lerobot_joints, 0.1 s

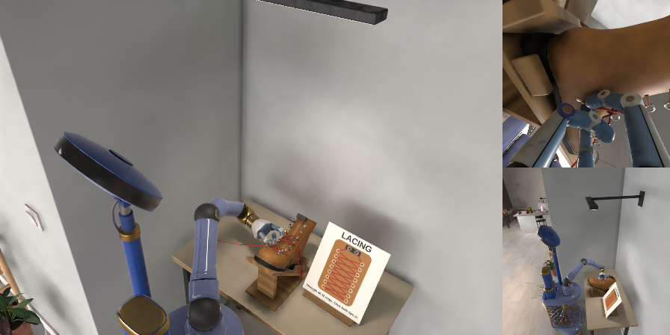R joints -43 57 -26 79 -44 100 131, 514 9 946, -16 -98 -11, 0 -11 99, 14, tips 0 27 98, 7 3 132, -9 5 133. Torso joints 439. Base. Camera -517 -618 2174, 65 50 -57, 62 -79 2
{"j1.pos": -43.5, "j2.pos": 57.2, "j3.pos": -26.5, "j4.pos": 78.9, "j5.pos": -44.3, "j6.pos": 99.8, "j7.pos": 130.5, "grip.pos": 10, "thumb_x.pos": 0.0, "thumb_y.pos": 26.7, "thumb_z.pos": 98.1, "index_x.pos": 7.4, "index_y.pos": 3.5, "index_z.pos": 132.1, "middle_x.pos": -8.9, "middle_y.pos": 4.5, "middle_z.pos": 133.1, "t1.pos": 438.9, "forward.pos": 0.0, "left.pos": 0.0, "turn_left.pos": 0.0}

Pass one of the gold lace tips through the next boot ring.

{"j1.pos": -43.5, "j2.pos": 57.1, "j3.pos": -26.5, "j4.pos": 79.0, "j5.pos": -44.3, "j6.pos": 99.7, "j7.pos": 130.6, "grip.pos": 8, "thumb_x.pos": 0.0, "thumb_y.pos": 26.9, "thumb_z.pos": 97.1, "index_x.pos": 3.7, "index_y.pos": 2.3, "index_z.pos": 128.0, "middle_x.pos": -7.6, "middle_y.pos": 4.4, "middle_z.pos": 134.0, "t1.pos": 438.9, "forward.pos": 0.0, "left.pos": 0.0, "turn_left.pos": 0.0}
